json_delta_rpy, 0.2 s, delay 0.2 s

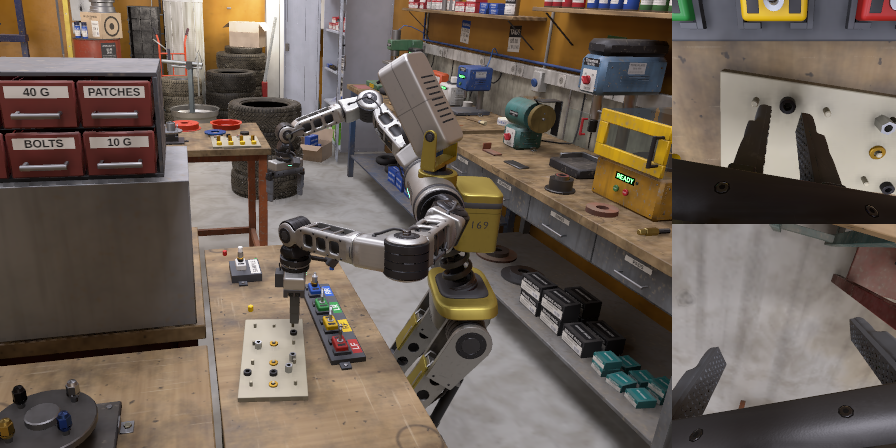R 478 -355 132, 0 0 -100, 75 66 0, 110. L 394 311 62, 0 0 -100, -3 100 0, 24. Base. Camera 307 1503 757, 0 -93 -36, -100 -1 4

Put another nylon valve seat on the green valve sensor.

{"left": {"position": {"x": -0.4, "y": -0.5, "z": -0.4}}}
